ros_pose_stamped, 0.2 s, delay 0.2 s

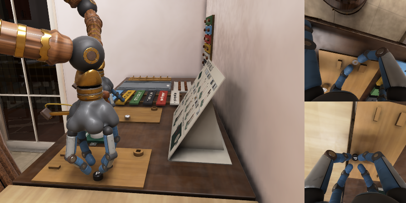R 653 -294 56, 0 0 -100, 57 82 0, 34, tips 0 -29 178, 25 0 177, 0 24 177, -24 0 177. L 496 220 8, 3 6 -100, -87 49 0, 26, tips 0 23 163, 146 0 158, 0 -23 163, -146 0 158. Base. Camera 863 -802 390, -11 95 -30, 99 11 -1
right_pose: {position: {x: 0.6534, y: -0.2945, z: 0.0565}, orientation: {x: 0.299, y: 0.954, z: 0.000, w: 0.001}}
right_gripper: {position: 0.0339}
right_thumb: {thumb_x: 0.0000, thumb_y: -0.0292, thumb_z: 0.1779}
right_index: {index_x: 0.0248, index_y: 0.0000, index_z: 0.1772}
right_middle: {middle_x: 0.0002, middle_y: 0.0243, middle_z: 0.1774}
right_ring: {ring_x: -0.0239, ring_y: -0.0002, ring_z: 0.1773}
left_pose: {position: {x: 0.4957, y: 0.2199, z: 0.0083}, orientation: {x: -0.503, y: 0.864, z: 0.017, w: 0.027}}
left_gripper: {position: 0.0262}
left_thumb: {thumb_x: 0.0000, thumb_y: 0.0231, thumb_z: 0.1628}
left_index: {index_x: 0.1460, index_y: 0.0000, index_z: 0.1575}
left_middle: {middle_x: -0.0001, middle_y: -0.0227, middle_z: 0.1627}
left_ring: {ring_x: -0.1458, ring_y: -0.0002, ring_z: 0.1577}
base: {forward: 0.0000, left: 0.0000, turn_left: 0.000}

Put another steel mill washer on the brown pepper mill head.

right_pose: {position: {x: 0.6534, y: -0.2944, z: 0.0565}, orientation: {x: 0.299, y: 0.954, z: 0.000, w: 0.001}}
right_gripper: {position: 0.0260}
right_thumb: {thumb_x: 0.0000, thumb_y: -0.0262, thumb_z: 0.1770}
right_index: {index_x: 0.0202, index_y: 0.0000, index_z: 0.1760}
right_middle: {middle_x: 0.0002, middle_y: 0.0195, middle_z: 0.1752}
right_ring: {ring_x: -0.0194, ring_y: -0.0002, ring_z: 0.1753}
left_pose: {position: {x: 0.4954, y: 0.2205, z: 0.0065}, orientation: {x: -0.503, y: 0.863, z: 0.017, w: 0.027}}
left_gripper: {position: 0.0186}
left_thumb: {thumb_x: 0.0000, thumb_y: 0.0186, thumb_z: 0.1628}
left_index: {index_x: 0.1464, index_y: 0.0000, index_z: 0.1578}
left_middle: {middle_x: -0.0001, middle_y: -0.0182, middle_z: 0.1627}
